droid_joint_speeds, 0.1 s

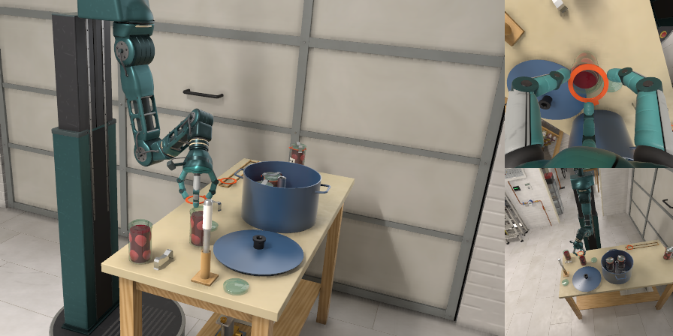R joints 17 6 126 -32 -103 -143, 382 -150 159, 0 0 -100, -35 94 0, 63, tips 0 -40 153, 34 20 153, -35 20 152. Torso joints 699. Base. Camera 957 -1524 793, -26 91 -33, 95 30 7

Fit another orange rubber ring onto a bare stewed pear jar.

[-0.06, 0.05, -0.08, -0.03, 0.00, 0.06, 0.59, 0.000, 0.000, 0.000, 0.000, 0.000, 0.000, 0.000, 0.000, 0.000, 0.000, 0.000, 0.000, 0.00]
